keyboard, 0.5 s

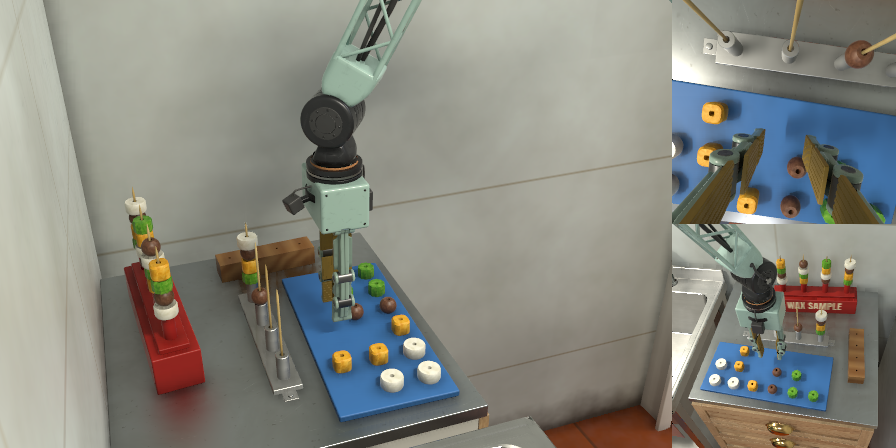R -21 712 1070, -2 100 1, -30 -1 95, 52. Camera 1689, -1 47 88, 100 3 0

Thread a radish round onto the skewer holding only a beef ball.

> d99 f1 s53 e1
